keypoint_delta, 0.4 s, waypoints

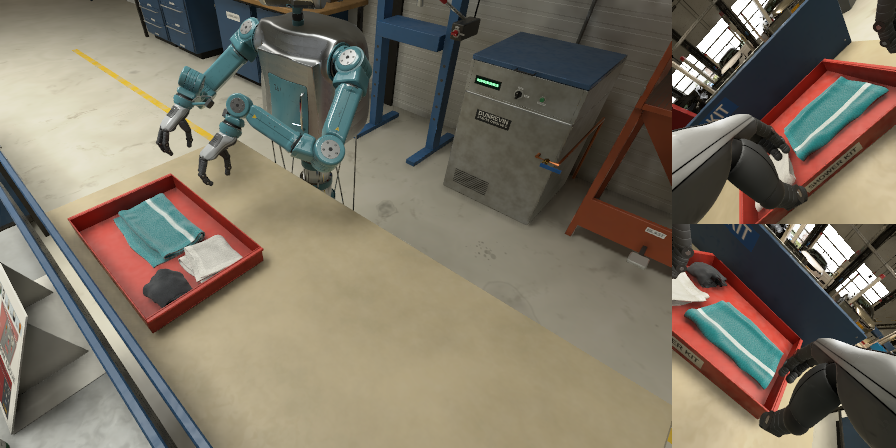R -521 674 1126, -2 100 -2, -70 -2 -72, 55, tips 15 12 124, 21 82 125, 4 82 125. L -356 675 965, -2 100 -1, 70 2 72, 50, tips 15 -14 125, 21 -79 125, 4 -79 126. Base. Camera 1675, 0 67 74, 100 -1 0

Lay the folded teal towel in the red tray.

R517488516529499530480503480t501482500i500518500m500518500 L517489517531498532476501475t500520500i500480500m500480500 B500500500
